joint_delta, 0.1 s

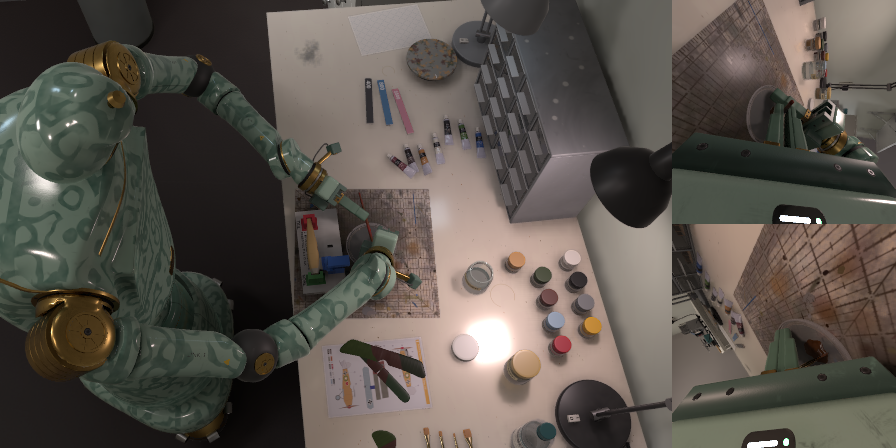R joints 58 2 -58 49 86 -50 -123, 612 79 17, 27 69 -67, -24 -62 -74, 0. L joints 32 39 -52 107 15 -38 117, 553 119 68, 78 -44 -45, 16 -55 82, 4. Torso joints 286. Base. Camera 422 -522 1354, 5 43 -90, 100 -6 3

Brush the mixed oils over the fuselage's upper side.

R500493499482501499492500 L480486527499479474521496 B500500500
